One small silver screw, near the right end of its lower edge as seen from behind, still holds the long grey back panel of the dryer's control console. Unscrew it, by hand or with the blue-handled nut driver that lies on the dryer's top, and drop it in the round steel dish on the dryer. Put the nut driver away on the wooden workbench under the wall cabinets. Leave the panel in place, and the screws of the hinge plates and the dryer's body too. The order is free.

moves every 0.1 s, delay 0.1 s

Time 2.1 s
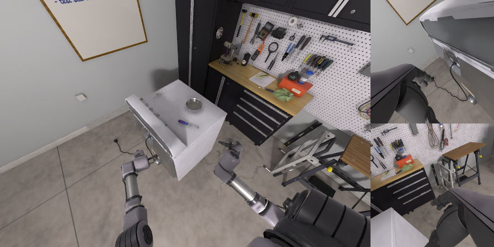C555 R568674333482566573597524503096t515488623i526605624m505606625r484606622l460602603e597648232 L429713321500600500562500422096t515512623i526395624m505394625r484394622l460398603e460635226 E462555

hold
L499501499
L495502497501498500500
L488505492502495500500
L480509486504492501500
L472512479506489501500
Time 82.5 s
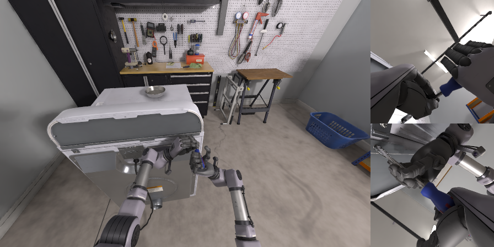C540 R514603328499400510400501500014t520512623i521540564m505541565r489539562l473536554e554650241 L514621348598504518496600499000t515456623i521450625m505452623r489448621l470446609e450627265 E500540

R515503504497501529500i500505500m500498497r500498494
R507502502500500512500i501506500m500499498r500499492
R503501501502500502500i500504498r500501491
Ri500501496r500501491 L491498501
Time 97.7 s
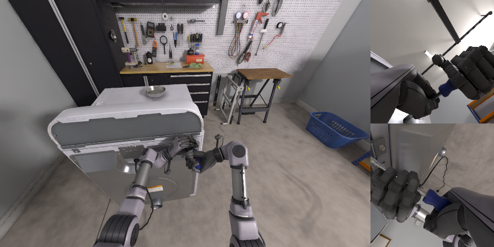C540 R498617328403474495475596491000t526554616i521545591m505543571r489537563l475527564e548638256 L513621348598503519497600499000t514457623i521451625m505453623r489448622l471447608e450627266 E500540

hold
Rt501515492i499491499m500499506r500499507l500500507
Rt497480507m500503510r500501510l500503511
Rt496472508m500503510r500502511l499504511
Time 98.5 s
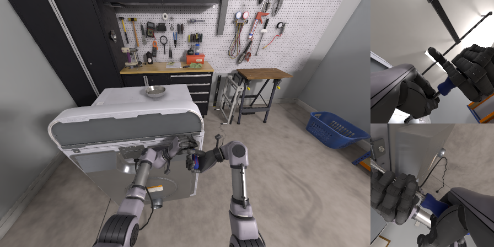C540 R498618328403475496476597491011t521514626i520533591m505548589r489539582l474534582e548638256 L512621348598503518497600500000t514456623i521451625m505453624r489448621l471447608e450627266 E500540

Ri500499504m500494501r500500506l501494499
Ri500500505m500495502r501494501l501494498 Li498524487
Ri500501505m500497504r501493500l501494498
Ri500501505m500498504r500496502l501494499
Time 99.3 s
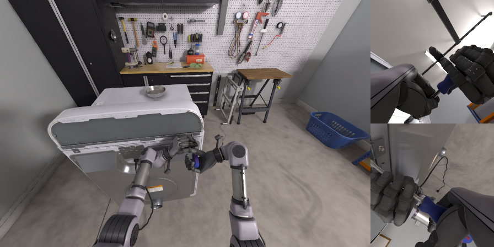C540 R498617328404472495473596492016t520506624i520533603m505541597r490535594l476527587e548638255 L512620348598503518497600500000t514455623i521450625m505453624r489449621l471447608e450627266 E500540

R508485497507505534500l498509506 Lt507462476
R511481500504506545500l499505501
R515482502498504550500l500500497 L498501502
R518484503494502552500l501495494
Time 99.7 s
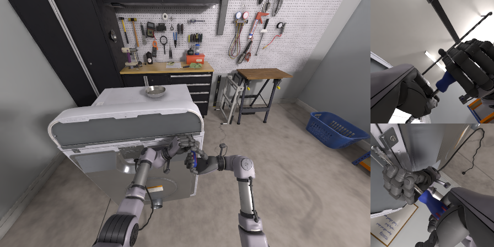C540 R503609326430429498429570503016t520506624i520534603m505541597r490535595l474537595e556646247 L512620348598503518497600500000t514453622i521448626m505452624r489449621l471447608e449627266 E500540

R522487505493501554500i500499499l501494495 Li498528485r500504498
R525490505492501556500i500498497 Li498529485
R526496505492500555500i500496496 L493504501m500510494
R524501505493501550500i500496496l500499500 Lr500503499
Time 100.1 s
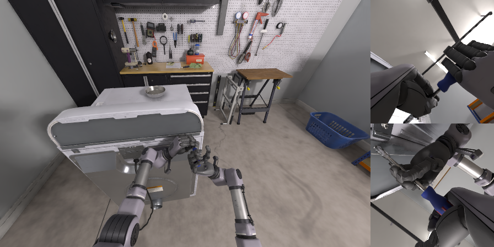C540 R514603328499400508400501499016t520506624i520534602m505541597r490535595l475531589e555649242 L513620348598503519497600500000t514453622i521447626m505452624r489449621l471447608e450626266 E500540

R515502504496501532500i500495497 Li498530484
R506500502499501512500i500497499 Lt507463476i498528486r500505498
Ri500499501
Ri500501503
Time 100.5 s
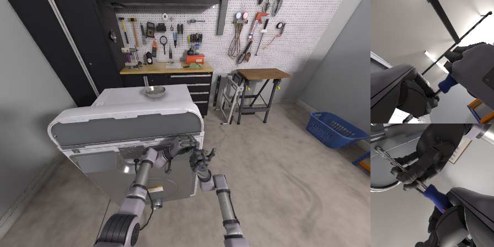C540 R521605329537408514407463501015t520506624i520531601m505541597r490535595l475531589e547648242 L514620348598503519497600500000t514454622i521447626m505452624r489449621l471447609e450626266 E500540

Ri500500496m500492491r500495490l500500496 L490502501r500505498
Ri500498494m500493487r500492487l501494491
Rm500493487r500493487l501494491
Ri500499497m500495487r500495487l501496491
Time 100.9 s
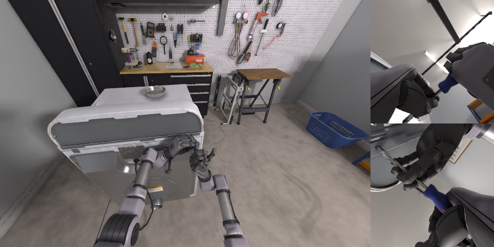C540 R521605329537408514407463501011t520506624i520531598m505534587r490529584l476527583e546648242 L514620348598503519497600500000t514454622i521447626m505453624r489450621l471447609e450626266 E500540

Rm500498489r500498490
Ri500499498m500500492r500500493l500500495 Lr500505497
Ri500499498m500502495r500502494l500501495
Ri500499497m500503495r500502495
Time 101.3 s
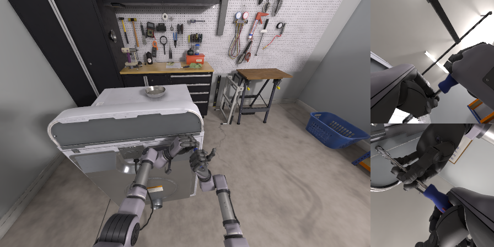C540 R521605329537408514407463501010t520506624i520531596m505532574r490526572l476525575e546648242 L514620348598503519497600500000t514454622i521447626m505453624r489450621l471447609e450626266 E500540

Rm500503496r500503495l500501496
Ri500500497m500503496r500503496l500501495
Ri500500497m500504496r500503496
Ri500500497m500504496r500504496l500502496
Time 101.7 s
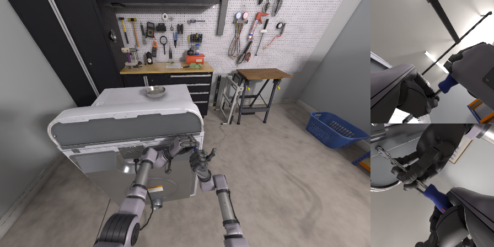C540 R521605329537408514407463501012t520506624i520531593m505536568r490530566l475526568e546648242 L514620348598503519497600500000t514454622i521447626m505453624r489450621l471447609e450626266 E500540

Rm500504496r500504496l500502496
Ri500499494r500504497l499503497
Ri500498492m500504496r500504497l499502496
Ri500497490r500504497l499502496
Ri500496489m500504497r500504496l499502496
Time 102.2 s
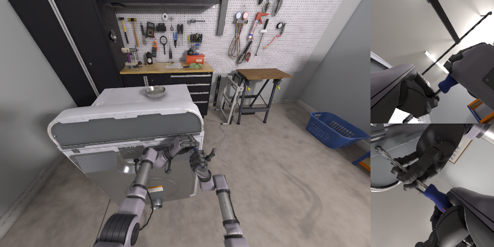C540 R521605329537408514407463501013t520506624i520531586m505538566r489535561l475530562e546648242 L513620348598503519497600500000t514454622i521447626m505453624r489450621l471447609e450626266 E500540

Ri500496488l499503496
Ri500498489r500504496l499503497
Ri500499492m500505498l499503497
hold
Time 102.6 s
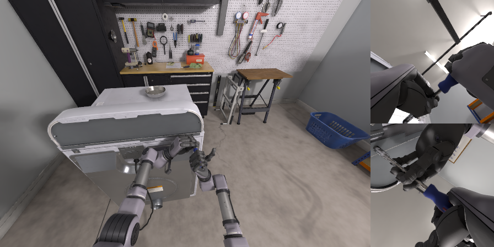C540 R521605329537408514407462500013t520506624i520530575m505538565r489535560l474534557e546648242 L513620348598503518497600500000t514454622i521447626m505453624r489450621l471447609e450626266 E500540

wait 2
Rt501508500i500505499m500504497r500504498l500501499
Rt503523500r500505498
Rt504534498r500505498
Rt504538492i500501499
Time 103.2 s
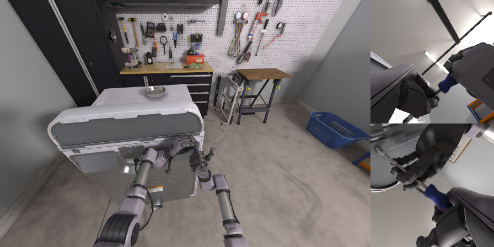C540 R521605329537408514407462500001t522521625i521536574m505538565r489536560l473536555e546648242 L513620348598503518497600500000t514454622i521447626m505453624r489450621l471447609e450626266 E500540

Rt505539483i500501499
Rt504536477i500502499r500503496
Rt504530475i500501499m500504496r500503495
Rt503524476i500500499r500503494
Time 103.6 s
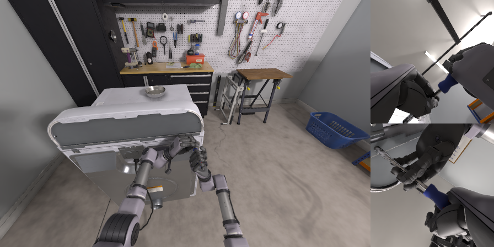C540 R521605329537408514407463500000t527561611i521541573m505539566r489537560l473536555e546648242 L513620348598503518497600500000t514454622i521447626m505453624r489450621l471447609e450626266 E500540

Ri500500499r500503494
Ri500500499
Rt501517483i500501500
hold
R500498500502501498500i500501500m500503498r500503499
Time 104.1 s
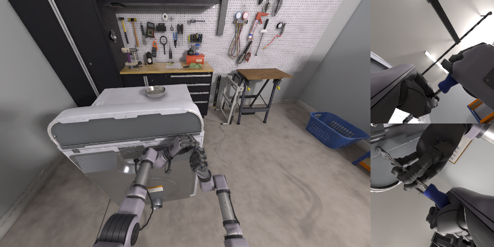C540 R521605329537408514407463501000t528568603i522546571m505539565r489536559l473536555e546648242 L513620348598503518497600500000t514454622i521447626m505453624r489450621l471447609e450626266 E500540

R497497497508502490500i500501500m500504498r500504499
R492495494514503481500i500502500r500505499
R489495493517503473500t501514485i500502499m500504497r500504497
R487495492518502468500i500503499m500503496r500502494
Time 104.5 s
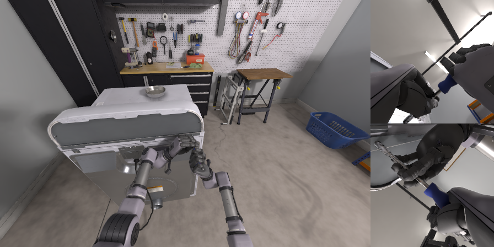C540 R518604327521402503402479500000t528570602i522548571m505539566r489538562l473536555e549647244 L513621348598503518497600500000t514454623i521448626m505453624r489449621l471447609e450626266 E500540

R485497494515500464500i500503499m500503495r500501491
R485498496512500464500
R490498498508502474500m500505500r500502497
R497497499505503487500m500508504r500505499
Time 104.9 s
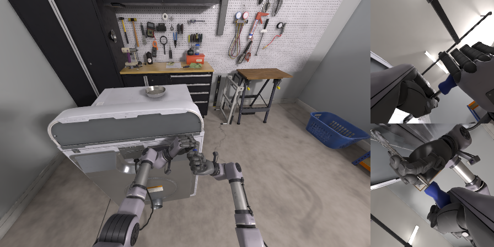C540 R510605325477403487403523497000t528571601i522551571m505535563r489533558l473536555e556645248 L513621348598503518497600500000t514455623i521448626m505453623r489449621l471447609e450626266 E500540

R500497500504503494500i500503499m500508503r499507503
Rm500508502r499507503 Lt507461475
R501498500504503494500i500504499m500506500r499507503
R496501500505504482500m500503496r499507503
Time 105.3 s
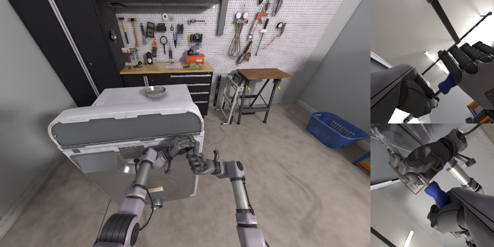C540 R509605324474404486404526496000t528572600i522551571m505540570r489534561l473536555e557644249 L513621348598503518497600500000t514454623i521448626m505453623r489449621l471447609e450626266 E500540

R491504499507504470500
R489507499509504463500
R490508499509504463500t501513486r500502494
R494505500507504474500t501515482i500502498r500501491 Li498526487m500509495
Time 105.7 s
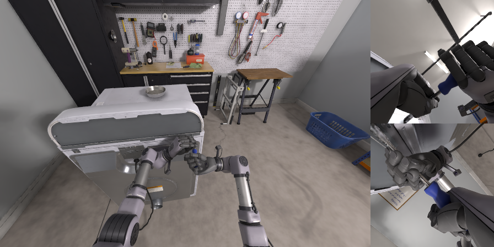C540 R504608323443420480419558498000t529574600i523554571m505537567r489536564l473536555e558643250 L513621348598503518497600500000t514455623i521449626m505453623r489449621l471447609e450626266 E500540

Rt501512486m500505499r500501491 Lt508461474l499500500
Rr500502491
Rt501514485m500507501r500503493
R499499501504502494500t501516482r500504496
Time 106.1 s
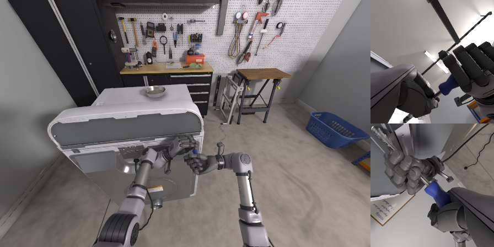C540 R503609323432429480428569501000t529574599i523554571m505538568r489533558l473536555e558643250 L513621348598503518497600500000t514455623i521449626m505454624r489449621l471446609e450626266 E500540

R496504500506501483500
R492510499507500470500 Ll499500500
R492513500508500463500 Li498525487
R494514500509500463500t500507491i500501498r499507504 Lt508460474
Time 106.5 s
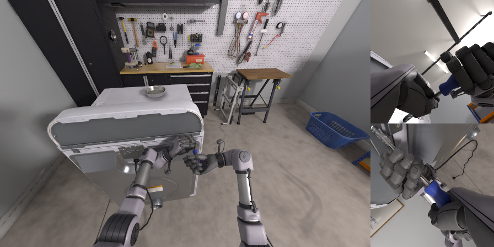C540 R500613323416450478448585504000t529576600i523556571m505539569r489532556l473536555e556642252 L513622348598503519497600500000t514456623i521449626m505454624r489449621l470446609e450626266 E500540

R498508501507501476500i500502499r499507504
R500502502506501488500t500508490i500503498 Li498524488
Rt500510489r499507504 Li498526486
Rr499507503 Lr500505498
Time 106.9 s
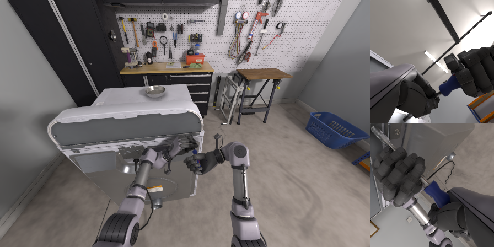C540 R499617323406474476472596507000t529575601i523556572m505538569r489534561l473536555e549638255 L513622348598503519497600500000t514456623i521450626m505454624r489449621l470446609e450626266 E500540

Rt499499503i499493500m500502494r499506501l500498505
Rt496474520m500502492r500504498l500500508 Lr500506497
Rt495460523m500501491r500503495l500501509
Rt495461517m500502492r500502493l500502509
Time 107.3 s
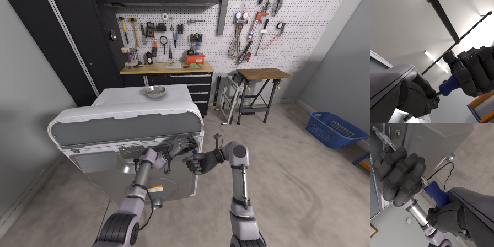C540 R499617323406476476473596508000t527561615i522551574m505537565r489536564l473535561e549638255 L513622348598503519497600500000t514456623i521450626m505454624r489448622l470445609e450626266 E500540

Rt496462508i500497499m500503495r500501491l500500507
Rt496469501i500496499m500505498r500501491l500500505
Rt497472498i500496499m500507502r500502491l500499505
Rt497477496i500496499m500508503r500502493l500499504
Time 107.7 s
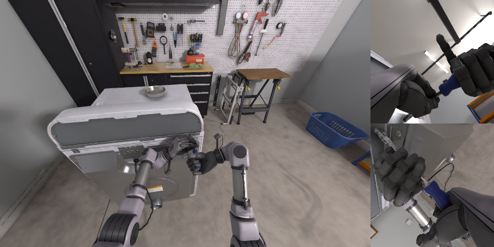C540 R499617323406476477474596509012t521514626i522546574m505536563r489533560l474536570e549638255 L513622348598503519497600500000t514456623i521450626m505454624r489449621l470445609e450626266 E500540

Ri500497499m500508503r500503494l500499504
Ri500496499m500508503r500503495l500499504
Ri500496499m500508503r500504496l500499504
hold
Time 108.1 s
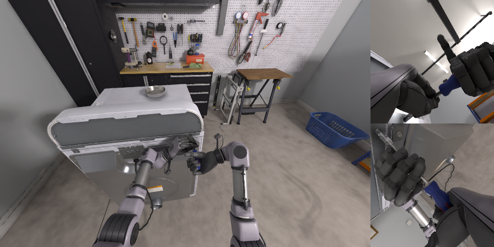C540 R499617323405477477474596510029t519496623i521541573m505538567r489534561l474534576e549639255 L513622348598503519497600500000t514456623i521450626m505454624r489449621l470446609e450626266 E500540

R499500500501498500500m500502496r500504497l500500505
Ri500498499m500502493l500500505
Ri500496499m500502493r500503495l500500505
R499500501501499501500i500496499m500503494r500503494l500501505
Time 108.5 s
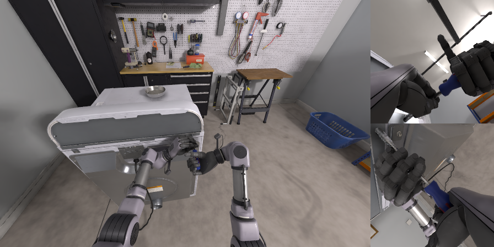C540 R499617323406476477474596509028t519495623i521539572m505537565r489534562l474534582e549639255 L513622348598503519497600500000t514456623i521450626m505454624r489449621l470446609e450626266 E500540

R500496504498505509500i500496499m500503496r500502494l500501505
R502491508494512520500i500496498m500505498r500503494l500501505
R506486509491511534500i500496498m500506500l500501504
R510483508490508545500m500504500r500505499l500501504
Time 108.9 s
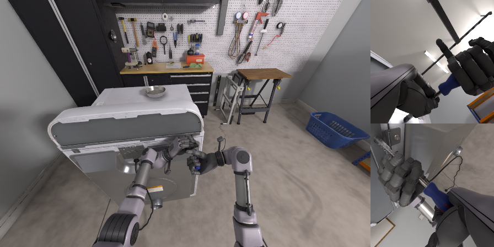C540 R499614325410458489457590507025t519495623i521534572m505537565r489533559l474535588e551642252 L513622348598503518497600500000t514455623i521449626m505454624r489449621l470446609e450626266 E500540

R516482508491504552500i500497498m500505499r500505500l500502504 Lt508461475
R519483509492501555500i500496498r499506500l500502504
R523487510493501555500i500495497m500504496l500502504 Li498528485
R525491511494501555500m500502494l500502504
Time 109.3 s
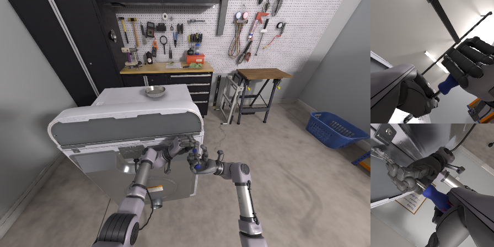C540 R508605328462408504408538499025t519495623i520531572m505540568r489536562l474537594e557648243 L513621348598503518497600500000t514455623i521449626m505453624r489449621l470446609e450626267 E500540

R526496511494502555500i500496497m500500491r500503496l500502503
R524499509495502550500i500496497m500500490r500502492
R516500507498503532500m500501497r500501495 Li498528486
R508499505i500497498m500503497r500502492
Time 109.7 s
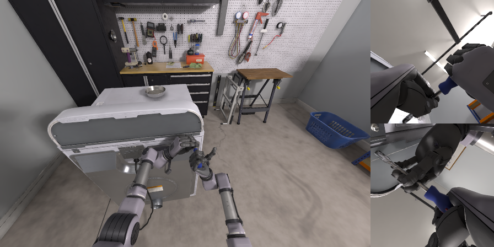C540 R520605331533407516406466500023t519495623i520527570m505539565r489537563l473539597e548648243 L514621348598503518497600500000t514455623i521448626m505454624r489449621l470446609e450626267 E500540

Ri500497497m500504496r500501490
Ri500496497m500503495
Ri500505502m500503494l501494493
Ri501507504m500502494r500501490l502490490
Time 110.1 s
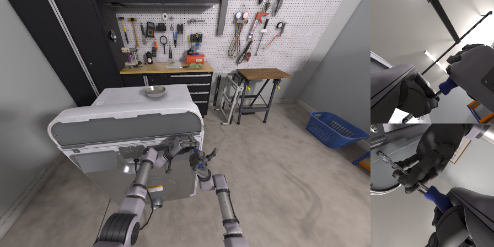C540 R521605331537409517407462500022t519495623i520525570m505539566r489535562l473539597e546648243 L514621348598503519497600500000t514455623i521448626m505454624r489450621l470446609e450626267 E500540

Ri501507503m500502493l502490490
Ri501507503l502492489
R501496503503502501500i501508502m500502492l501495491
Ri501506500l500497493
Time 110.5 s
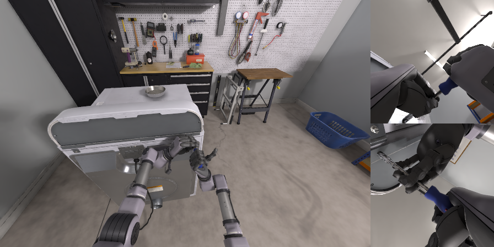C540 R521605331537409517407463501027t519495623i521535574m505539566r489534562l476527582e546648243 L514621348598503519497600500000t514455623i521448626m505454624r489450621l470446609e450626267 E500540

Ri500502495l500499494
R502495503i500500492r500502493l500500495
hold
hold
